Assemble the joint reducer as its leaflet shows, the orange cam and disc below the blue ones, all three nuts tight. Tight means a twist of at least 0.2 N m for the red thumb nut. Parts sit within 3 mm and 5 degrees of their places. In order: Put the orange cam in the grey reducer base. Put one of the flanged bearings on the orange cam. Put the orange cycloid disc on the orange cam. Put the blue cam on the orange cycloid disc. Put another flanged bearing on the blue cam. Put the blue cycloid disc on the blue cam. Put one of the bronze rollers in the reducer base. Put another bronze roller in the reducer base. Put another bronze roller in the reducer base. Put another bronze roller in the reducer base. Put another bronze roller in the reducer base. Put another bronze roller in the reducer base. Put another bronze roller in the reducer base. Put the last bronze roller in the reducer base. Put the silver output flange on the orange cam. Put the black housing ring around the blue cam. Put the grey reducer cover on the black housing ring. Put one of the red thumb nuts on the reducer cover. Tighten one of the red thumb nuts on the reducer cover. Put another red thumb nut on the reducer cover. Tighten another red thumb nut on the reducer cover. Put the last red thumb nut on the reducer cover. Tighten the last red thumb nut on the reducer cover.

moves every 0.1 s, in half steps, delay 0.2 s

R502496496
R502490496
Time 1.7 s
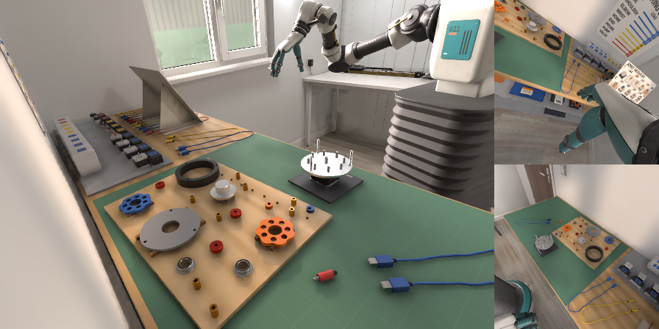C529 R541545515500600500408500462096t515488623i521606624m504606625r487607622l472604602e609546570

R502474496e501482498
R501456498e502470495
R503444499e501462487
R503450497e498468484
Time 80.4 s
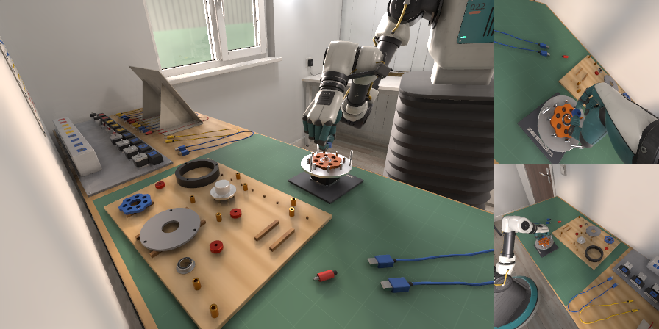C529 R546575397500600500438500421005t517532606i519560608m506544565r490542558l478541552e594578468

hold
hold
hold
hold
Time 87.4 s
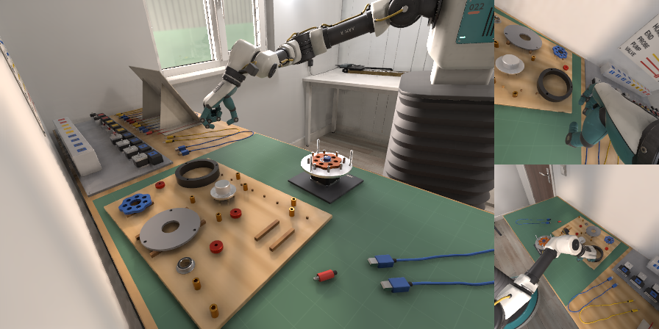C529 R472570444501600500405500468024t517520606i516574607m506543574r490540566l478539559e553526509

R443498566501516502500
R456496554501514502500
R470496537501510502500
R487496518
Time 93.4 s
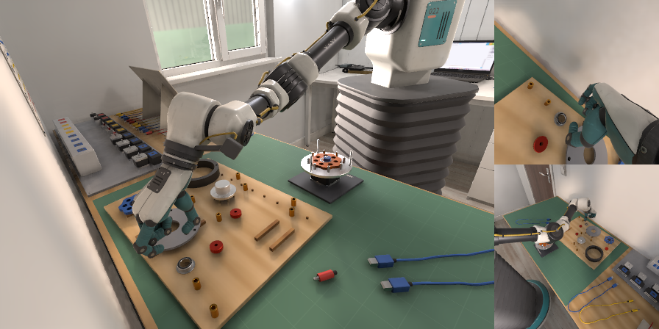C529 R463584334500600500437500423024t517520606i516574607m506543574r490540566l478539559e524539420

R510542504500480500500
R508534501500488500500
R506528501
R506522503
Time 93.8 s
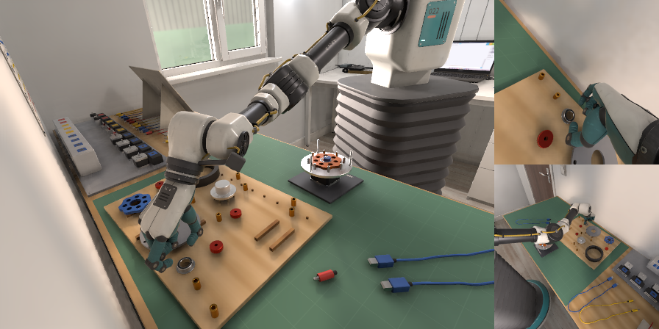C529 R464593334500600500448500415024t517520606i516574607m506543574r490540566l478539559e526541419

R503516505
R503506505
hold
hold
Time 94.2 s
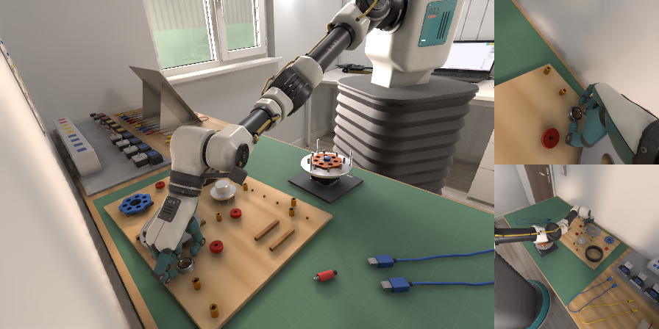C529 R464598334500600500449500414024t517520606i516574607m506543574r490540566l478539559e528541418

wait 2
Rt500504500i500495500
hold
Rt500505500
Ri500495500
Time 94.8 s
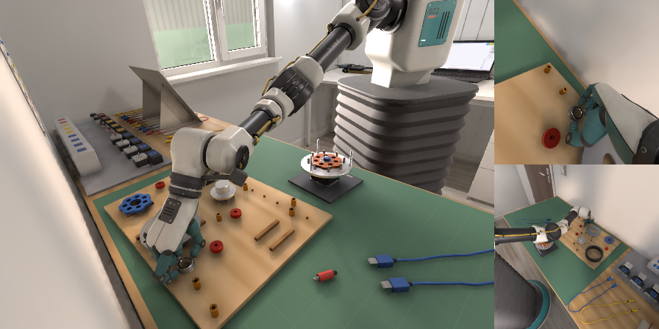C529 R464598334500600500449500414019t517523606i517570607m506543574r490540566l478539559e528541418

hold
Rt500498500i500499500
Rt500501499i500498499m500500498r500500499l501500499
Rt500502499i500497499m500500497r500500497l501500497
Rt501504499i501496499m500500497
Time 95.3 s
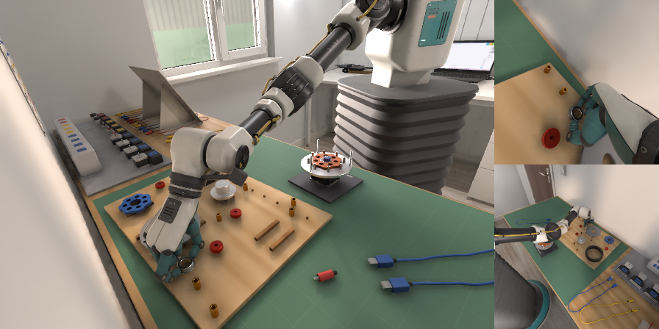C529 R464598334500600500449500414017t517523606i517568608m506543573r490540565l479539559e527541418

Rm500500497r500500497
R506486503t500504499i501495498m500500497r500500497l500500498
R504470503m500500497l500500498
R503446505m500500497r500500497l501501498
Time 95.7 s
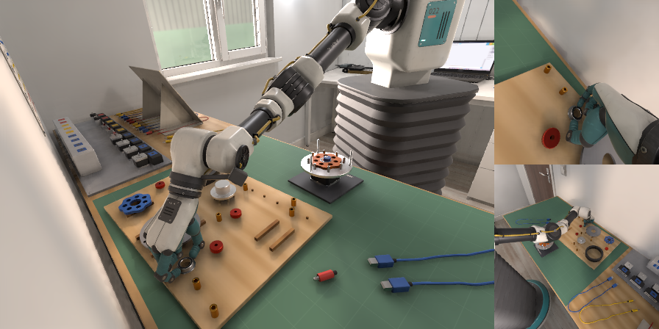C529 R465597334500600500449500414017t517524607i517568608m506543569r490540561l479539556e527541418

R503426505
R515418509500504500500m500500497r500501498l500501498
R538422513500508500500
R564434517500508500500
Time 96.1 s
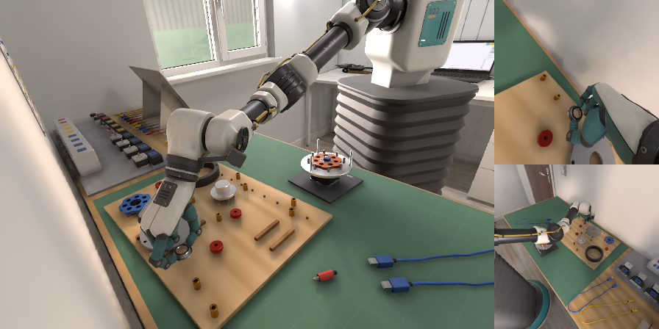C529 R465585334500600500448500415017t517524607i517568608m507543566r490540559l479540554e522539423

R590452522500510500500m500501499r500501499l500501499
R605468525500510498500
R614482524500510498500
R616488524500510498500
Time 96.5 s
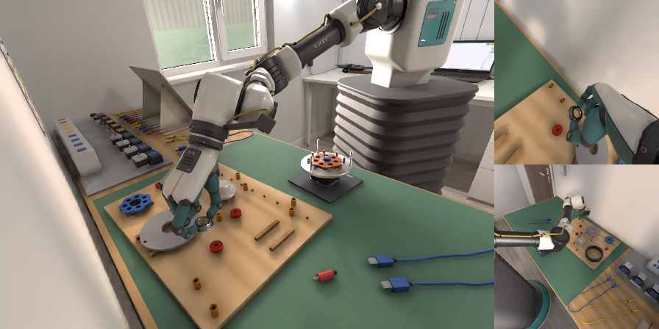C529 R482576338499600500442499418017t517524607i517568608m506544564r490541558l478541552e513531438

R616492524500510498500
R616492524500510498500
R616492524500512498500
R614490524500510498500
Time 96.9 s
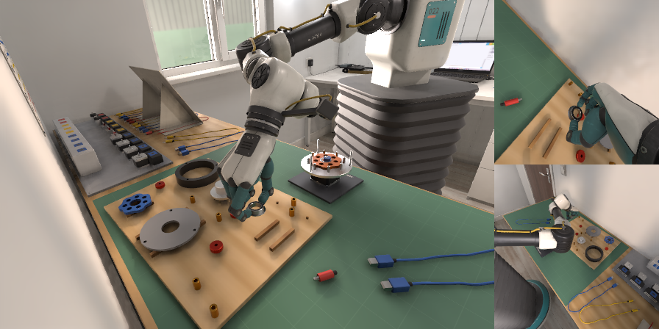C529 R505574343499600500437499422017t517524607i517568608m506544564r490542558l478541552e509523444

R614490522
R614490522
R616492522
R616490522
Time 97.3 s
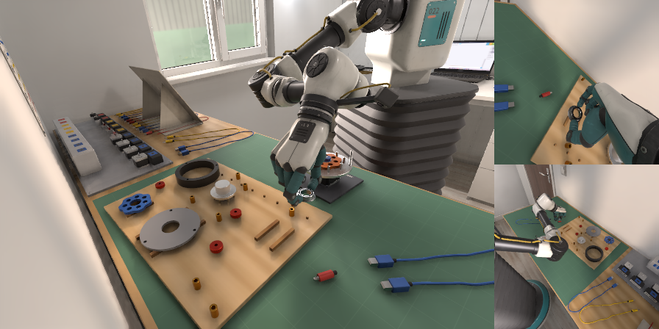C529 R530573349500600499433499425017t517524607i517568608m506544564r490542558l478541552e522549441

R616492520
R616492520502502500500
R616492520
R614492522502500500500
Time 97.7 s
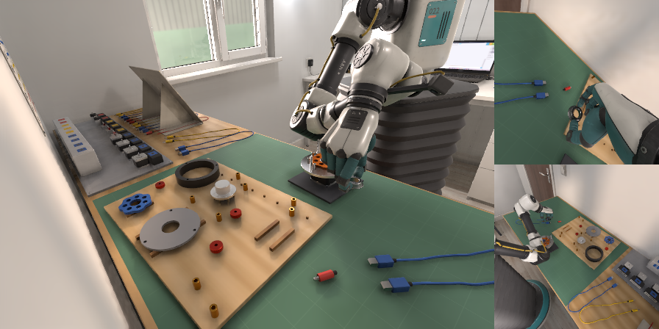C529 R553571353500600499433500426017t517524607i517568608m506544564r490542558l478541552e555573433

R608492521
R596492519
R575494515
R553494511
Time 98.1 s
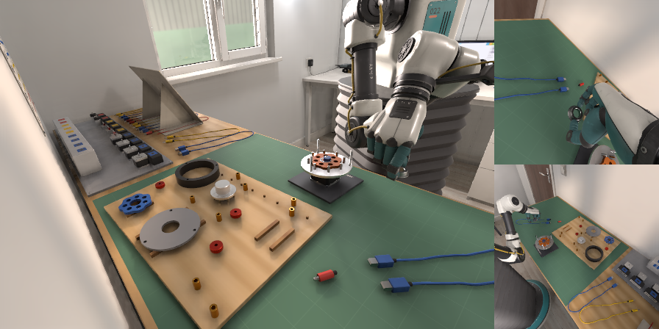C529 R572570357500600500433500426017t517524607i517568608m506544564r490542558l478541552e593579430

R529496507
hold
hold
hold
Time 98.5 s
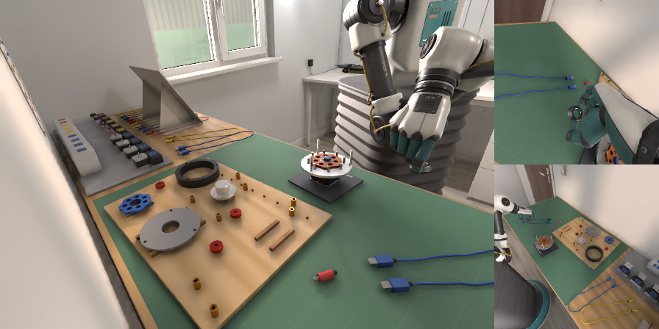C529 R578570358500600500433500426017t517524607i517568608m506544564r490542558l478541552e605578431

hold
hold
hold
R502498500
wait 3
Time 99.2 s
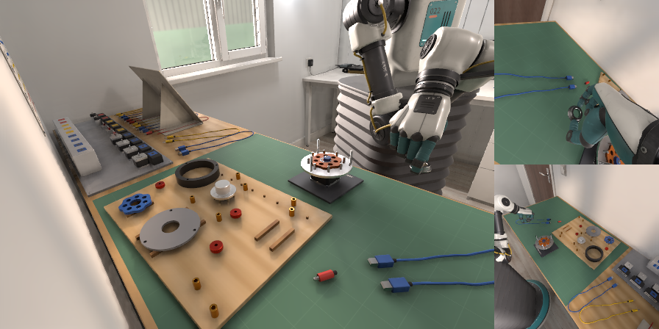C529 R578570358500600500433500426017t517524607i517568608m506544564r490542558l478541552e604578431

B498499501
B492496503
B484493505
B477490507
B471487509
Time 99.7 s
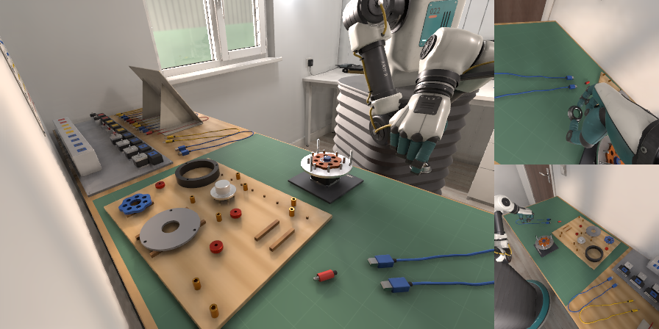C529 R578570359500600500433500425017t517524607i517568608m506544564r490542558l478541552e602578434

B464483512
B459481513
B455479515
B453478516
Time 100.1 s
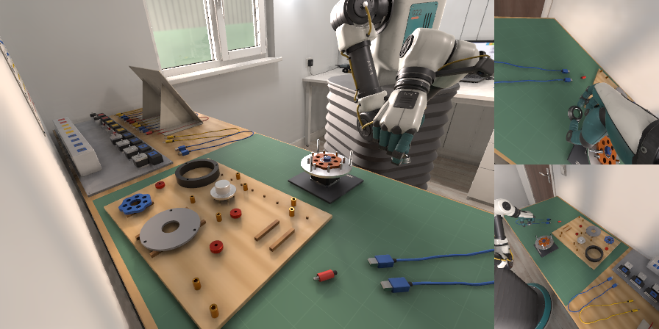C529 R573570371500600500436500423017t517524607i517568608m506544564r490542558l478541552e594578447

B449476517
B447475517
B448476517
B449476516
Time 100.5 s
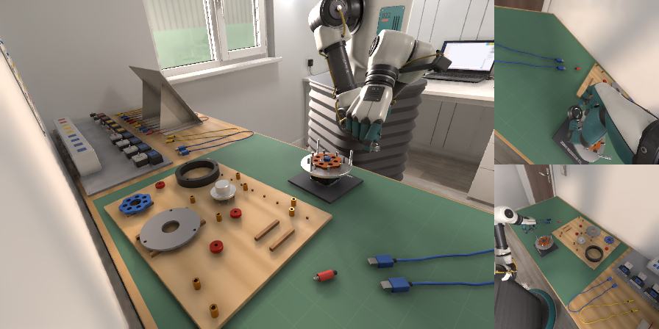C529 R564570388500600500440500420017t517524607i517568608m506544564r490542558l478541552e582578465

B450476516
B453478516
B457480514
B461482512
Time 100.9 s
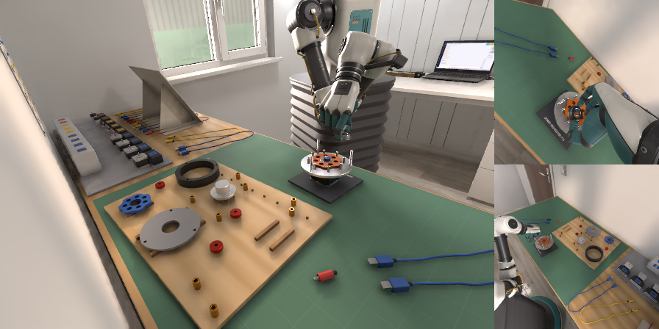C529 R554570405500600500444500417017t517524607i517568608m506544564r490542558l478541552e569578483

B467485511
B474488509
B480491506
B487494504
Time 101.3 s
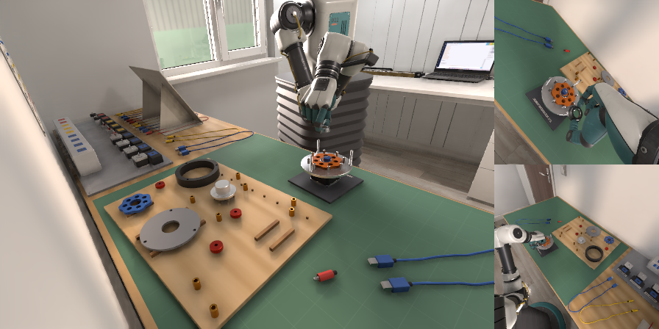C529 R547570418500600500447500415017t517524607i517568608m506544564r490542558l478541552e560578494

hold
hold
hold
hold
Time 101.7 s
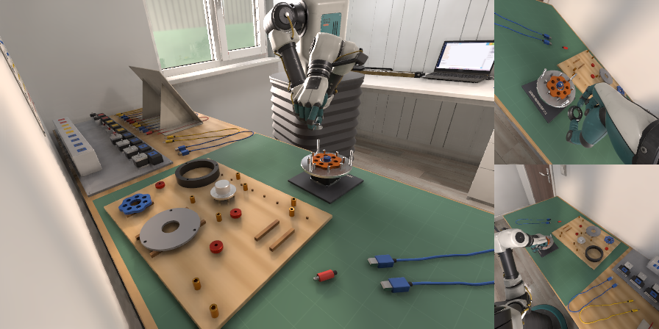C529 R545570421500600500448500415017t517524607i517568608m506544564r490542558l478541552e558577497

hold
hold
R502498484
R506500462
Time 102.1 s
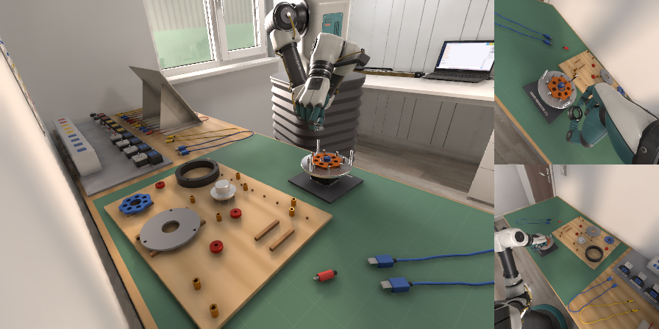C529 R545570420500600500448500415017t517524607i517568608m506544564r490542558l478541552e557578497

R510502440t499504498i501495499r500501499
R510504429
R510502429
R509502437
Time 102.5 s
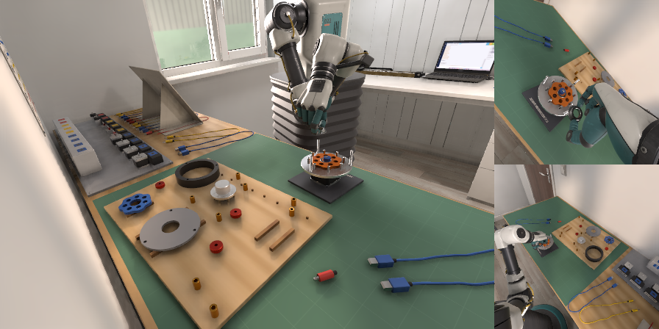C529 R546571409500600501448500415017t517524607i517568608m506544564r490542557l478541552e554575489

R507500452
R505500463
R503498480
R502496494
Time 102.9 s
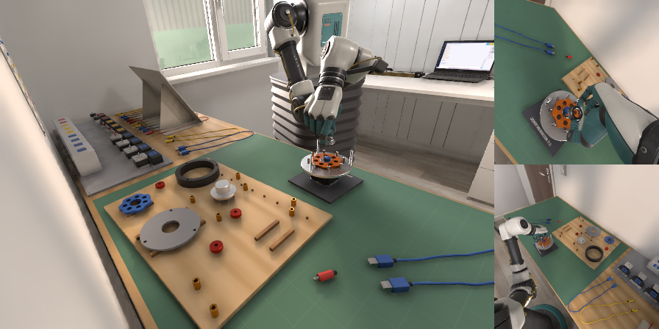C529 R547572398500600501448501415017t516524607i518568609m506544564r490542557l478541552e553572481

hold
hold
hold
hold
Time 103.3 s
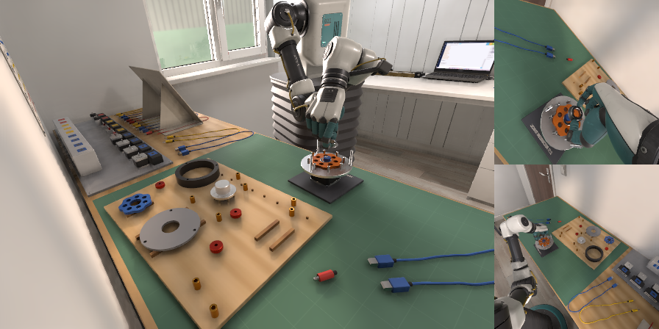C529 R548572397500600500448500415017t516524607i518568609m506544564r490542557l478541552e553572481

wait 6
R497510503
R492522504
R492528504
R495524502
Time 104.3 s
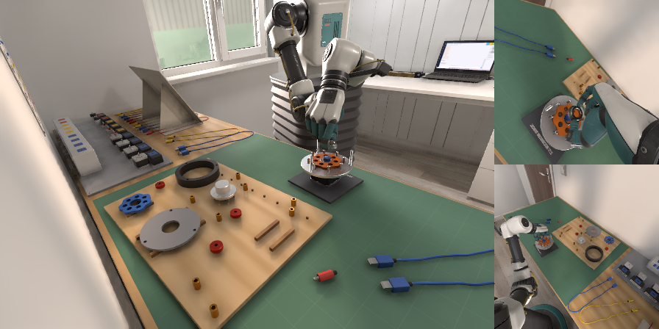C529 R547575397500600500448500415017t516524607i518568609m506544564r490542557l478541552e551573482

R499520504
R501514503
hold
R501500503
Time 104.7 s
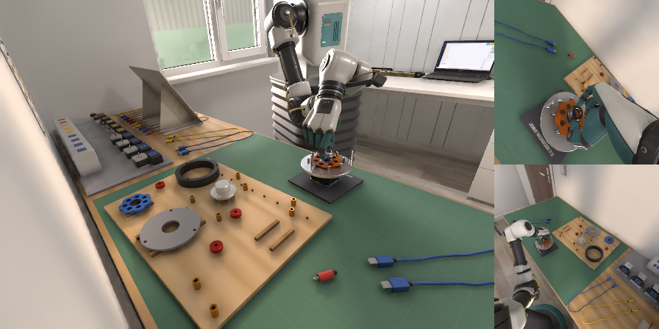C529 R546580397500600500448500415017t516524607i518568609m506544564r490542557l478541552e550574484

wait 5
R499496502
hold
hold
hold
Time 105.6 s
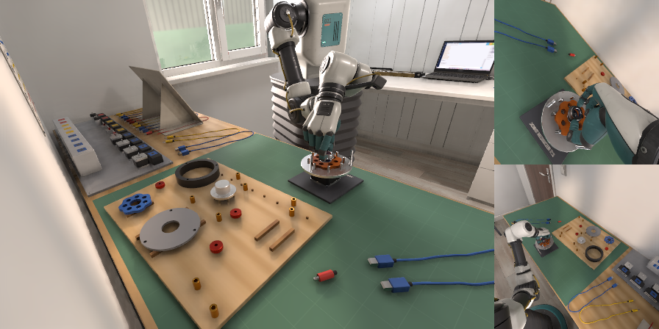C529 R546580397500600500448500415017t516524607i518568609m506544564r490542557l478541552e549575484

hold
R501500503t501503498
hold
R501502503
R501500503
R501500503
